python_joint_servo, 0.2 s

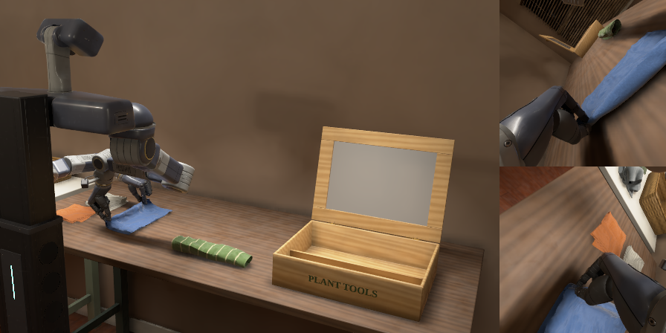R joints -12 60 -82 81 48 -75 -2, 352 158 858, 19 -34 -92, 5 94 -34, 0, tips 14 36 125, 17 50 125, 7 45 63, -10 43 56, -22 42 51. L joints 38 52 -60 50 102 -74 -103, 581 154 857, 23 -33 -91, 4 94 -34, 0, tips 13 -29 124, 18 -42 123, 7 -45 64, -10 -43 56, -22 -42 51. Torso joints 604. Base. Camera -1009 -1137 1538, 86 44 -25, 46 -89 2
right.servo_j([-0.201, 1.042, -1.440, 1.414, 0.842, -1.308, -0.030])
right.gripper.move(0.000)
right.move_thumb(0.014, 0.036, 0.125)
right.move_index(0.017, 0.050, 0.125)
right.move_middle(0.007, 0.045, 0.063)
right.move_ring(-0.010, 0.043, 0.056)
right.move_little(-0.022, 0.042, 0.051)
left.servo_j([0.657, 0.903, -1.049, 0.866, 1.773, -1.295, -1.793])
left.gripper.move(0.000)
left.move_thumb(0.013, -0.029, 0.124)
left.move_index(0.018, -0.042, 0.123)
left.move_middle(0.007, -0.045, 0.064)
left.move_ring(-0.010, -0.043, 0.056)
left.move_little(-0.022, -0.042, 0.051)
torso.move(0.604)
base.move(0.000, 0.000, 0.000)

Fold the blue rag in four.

right.servo_j([-0.271, 1.061, -1.446, 1.328, 0.859, -1.293, -0.019])
right.move_thumb(0.017, 0.055, 0.118)
right.move_index(0.020, 0.032, 0.117)
right.move_little(-0.021, 0.041, 0.052)
left.servo_j([0.646, 0.904, -1.024, 0.778, 1.806, -1.334, -1.878])
left.move_thumb(0.015, -0.035, 0.122)
left.move_index(0.018, -0.040, 0.121)
left.move_middle(0.007, -0.045, 0.063)
left.move_little(-0.021, -0.041, 0.051)
base.move(0.000, 0.000, 0.001)
